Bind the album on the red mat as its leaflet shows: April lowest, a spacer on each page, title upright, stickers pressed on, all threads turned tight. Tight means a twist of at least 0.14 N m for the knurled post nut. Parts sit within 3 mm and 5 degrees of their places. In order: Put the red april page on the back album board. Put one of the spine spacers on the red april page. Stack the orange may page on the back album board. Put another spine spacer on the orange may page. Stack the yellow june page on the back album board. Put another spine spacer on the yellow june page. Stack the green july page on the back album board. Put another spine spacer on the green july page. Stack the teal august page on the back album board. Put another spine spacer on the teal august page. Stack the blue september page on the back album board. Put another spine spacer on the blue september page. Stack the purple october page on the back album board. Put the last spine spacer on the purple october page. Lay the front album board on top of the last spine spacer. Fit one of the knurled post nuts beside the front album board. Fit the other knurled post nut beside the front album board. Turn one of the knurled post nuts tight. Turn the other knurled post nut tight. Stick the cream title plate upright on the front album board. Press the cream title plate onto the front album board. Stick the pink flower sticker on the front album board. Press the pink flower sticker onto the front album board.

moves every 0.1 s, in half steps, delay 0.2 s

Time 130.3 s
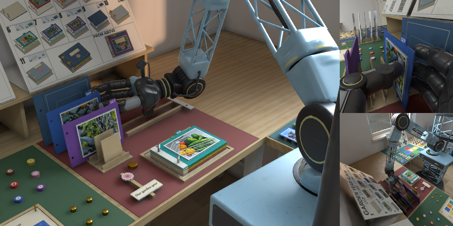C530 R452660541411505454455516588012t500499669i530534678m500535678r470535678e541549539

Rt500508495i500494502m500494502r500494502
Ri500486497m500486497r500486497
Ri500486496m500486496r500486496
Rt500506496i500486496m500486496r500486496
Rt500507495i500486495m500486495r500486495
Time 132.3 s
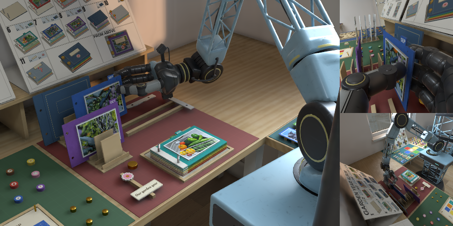C530 R471654559411506454456516588000t500504668i530525677m500525677r470525677e551548541

R589496555488500488500e536502512
R589494522476502474500
R577490479467502461500
R566490450461504454500
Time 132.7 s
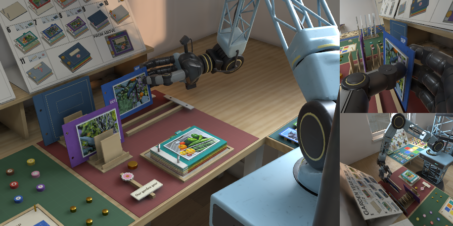C530 R488654571412510454458527587000t500504668i530525677m500525677r470525677e558548544

R558490434458504451500
R557490431457502450500
R557490431457500450500e482448448
R554490432457500450500
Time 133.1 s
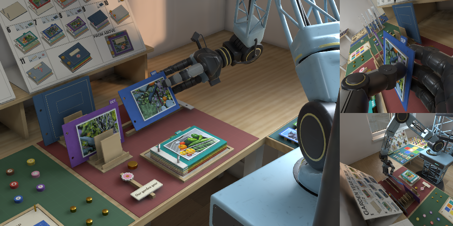C530 R502653559416525452475562575000t500504668i530525677m500525677r470525677e559536534

R554492432457502450500
R556498433457502450500
R555508430457500450500
R550518432458500451500
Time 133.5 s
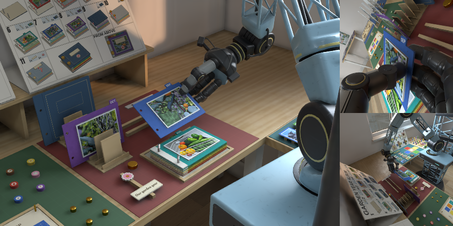C530 R512652548424535445499583555000t500504668i530525677m500525677r470525677e556529527

R533534440467500461500
R514544449477500472500
R500534470489498486500
hold
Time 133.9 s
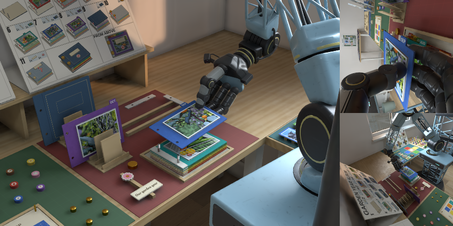C530 R521656535435541437526591532000t500504668i530525677m500525677r470525677e553527523

R501500498
hold
hold
R498510499
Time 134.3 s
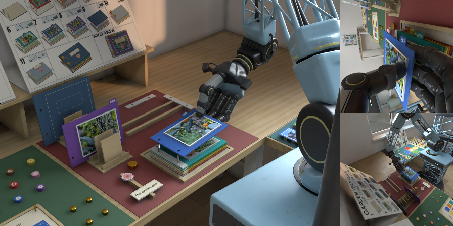C530 R521659532437542435529591530000t500504668i530525677m500525677r470525677e551529524

R498518499e489516510
R499520502
R500516500
R500510500502500495500
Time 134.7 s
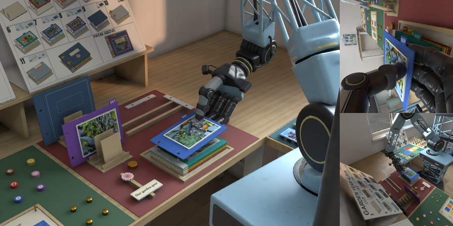C530 R521662532437542435529591530000t500504668i530525677m500525677r470525677e549531526

R497504497506500492500
R495498496510500491500
R499500497510502491500
hold
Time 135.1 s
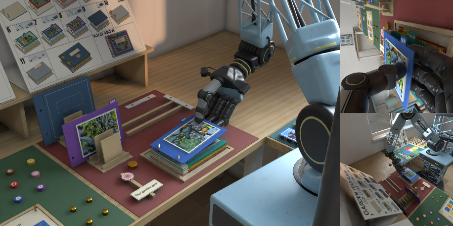C530 R520664532439547436533588533000t500504668i530525677m500525677r470525677e548529524

hold
R500500500
hold
hold
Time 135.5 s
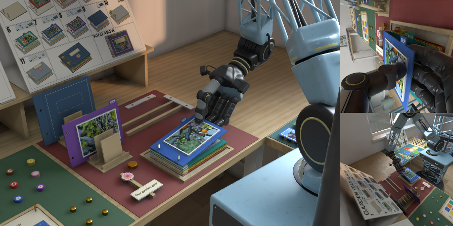C530 R520664532439550438535587535000t500504668i530525677m500525677r470525677e548528522

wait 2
R505500504t500510495i500489496m500489496r500489496
R510500511t500504498i500496499m500496499r500496499
R523498523t500499500i500501500m500501500r500501500
R533490534501500498500
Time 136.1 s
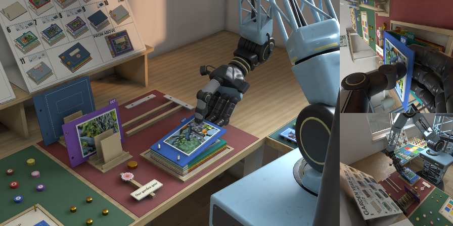C530 R520664532439550438535587535000t500504668i530525677m500525677r470525677e548528522

R528466545508500492500t500501499
R514448552515500487500t500499500
R492464562527498475500t500492503
R473496576536498463500t500484506i500500501m500499501r500500501
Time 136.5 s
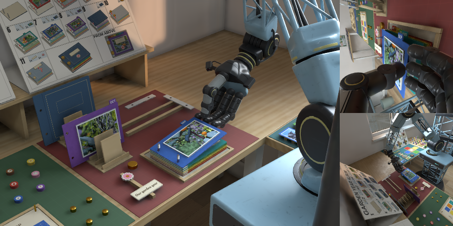C530 R525660539441553439537585538000t500503668i530525677m500526677r470526677e551524519

R462516580543498458500t500481506i500499501r500499501
R463520580545500457500t500484505i500498501m500498501r500498501e442480437
R464520580545500457500t500489503i500497500m500498500e435488440
R460522581545500457500i500497500m500497500r500497500
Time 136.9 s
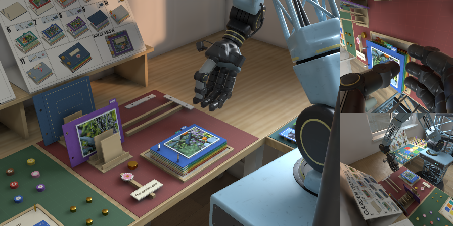C530 R521660554458579455555562556014t500488673i530525678m500525678r470526678e543519507

R461522579545500457500i500497500m500497500r500497500
R461524577545500457500i500497500m500497500r500497500e436510456
R467528564540500463500i500497500m500497500r500497500e439516469
R474532550532500473500t500499500i500497500m500497500r500497500
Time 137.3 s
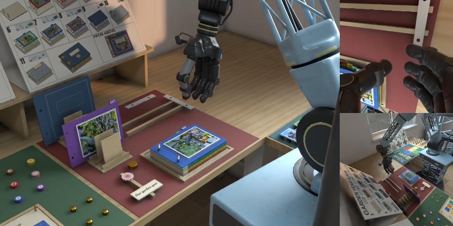C530 R515664569480595478567530569019t500481675i530522678m500523678r470523678e532519500

R486524527518500484500r500497500
hold
R501500503
R500500500502500501500
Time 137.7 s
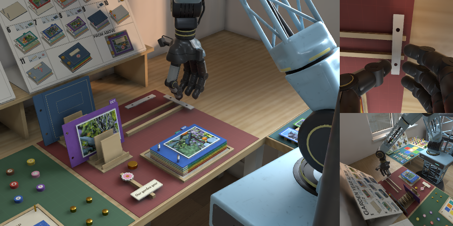C530 R510670580500600498569502572017t500480676i530519678m500519678r470520678e521523496

hold
hold
R503516499
R503532499
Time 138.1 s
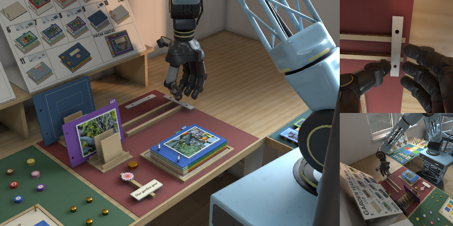C530 R511670580500600499569501572016t500479676i530519678m500519678r470519678e521523495

R503534499
R500522500
hold
R500504500
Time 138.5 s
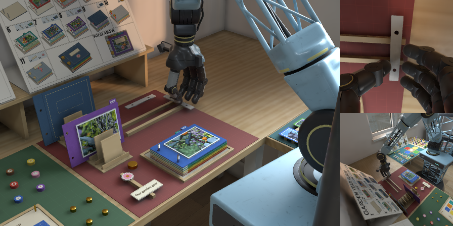C530 R511674580500600499570501572016t500479676i530519678m500519678r470519678e520525498

hold
Rt500499501
hold
Rt500502501i500496500m500497500r500497500
Rt500504500i500495500m500495500r500495500
Rt500504500i500495500m500495500r500495500
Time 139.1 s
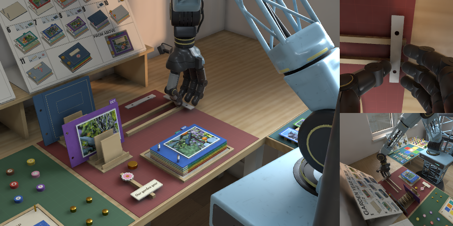C530 R511675580500600499569501572016t500480675i530519678m500519678r470518678e520526498

Rt500505500i500499500m500495500r500495500
Rt500505500m500495500r500495500
Rm500495500r500495500
Rt500505500m500495500r500495500
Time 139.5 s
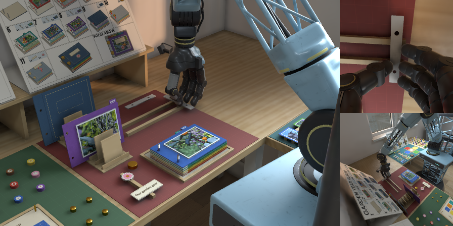C530 R511675580500600499570501572007t500483676i530516679m500513678r470513678e520525498

Rt500505500m500496500r500496500
Rt500505500
Rt500503500m500499500r500499500
Rt500504498i500496499m500497499r500497499
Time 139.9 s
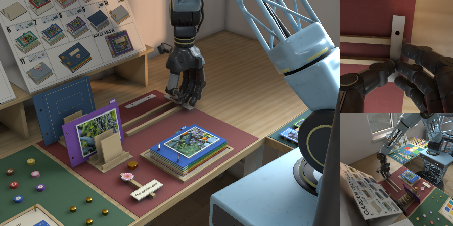C530 R511675580500600499569501572000t500487676i530516678m500509679r470507678e520525498

Rt500507497i500494498m500495498r500495498
Rt500510496i500493498m500493498r500494498
Rt500509496
hold
hold
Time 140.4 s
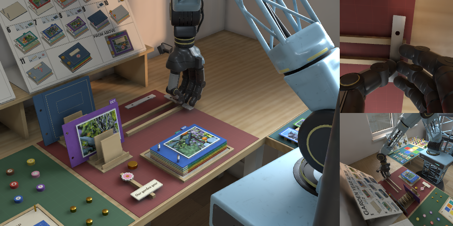C530 R511675580500600499569501572000t500488676i530511677m500508678r470506678e520525498

R500498500
R501484498
R500472480
R498466446m500494497
R496472411
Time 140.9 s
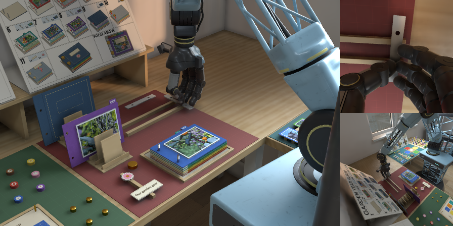C530 R511673580500600499570501572000t500489676i530509677m500508679r470506678e521524496

R494480390
R495484382
R496486382
R494486379e550456432
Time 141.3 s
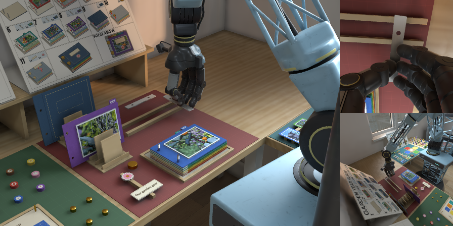C530 R510668562500600500569501572000t500489675i530509676m500508678r470506678e526514481

R494488379498502499500e569454448
R496486380e580456457
R496486380e578460458
R494486379e573466458
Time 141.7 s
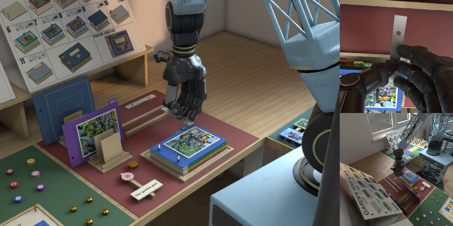C530 R509666540500600500570500572000t500489675i530509676m500508678r470506678e535507472

R493486379e570472461
R492490389e557478466
R491500406e534488478
R491508437e512496488
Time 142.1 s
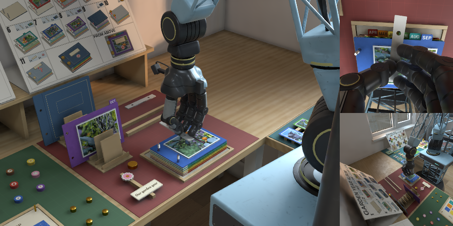C530 R508662513500600500570500571000t500489675i530509676m500508678r470506678e553499461

R493506471
hold
hold
hold
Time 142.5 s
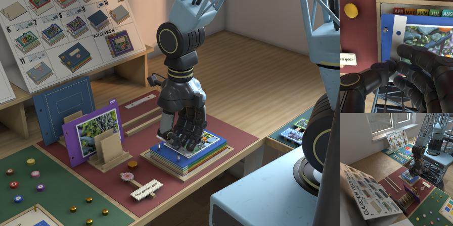C530 R507663502500600500570500572000t500489675i530509676m500508678r470506678e555498459

R490500489500492500500
R478502480500486500500
R481502483500488500500
hold
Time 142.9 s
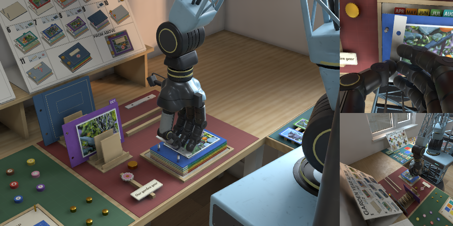C530 R506663501500600500567500574000t500489675i530509676m500508678r470506678e554498459

R500498500
hold
hold
hold
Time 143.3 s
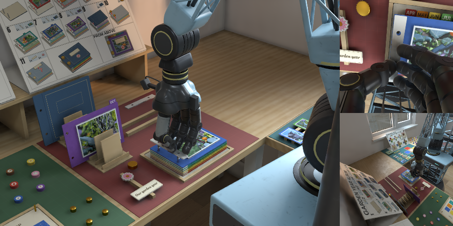C530 R504663499500600500565500576000t500489675i530509676m500508678r470506678e554498459

R500502500
R498506499
R500510500
R500510500
R500512500
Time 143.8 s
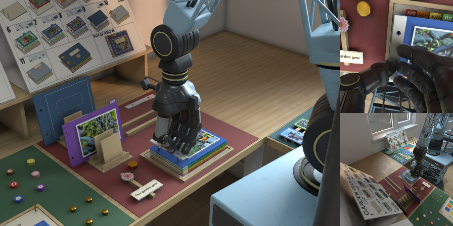C530 R504664499500600500565500576000t500489675i530509676m500508678r470506678e552499459

R500520500
R500526500e480508520
R500520500
hold
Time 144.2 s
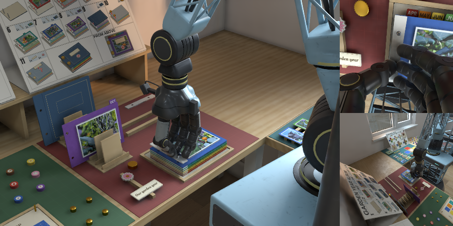C530 R504668499501600499565500576000t500489675i530509676m500508679r470506678e549500461

hold
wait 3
R500498500t500508497i500501500r500496498
R500496500t500500498i500506501m500502499r500504499
R500494500t500487500i500516502m500514500r500515500
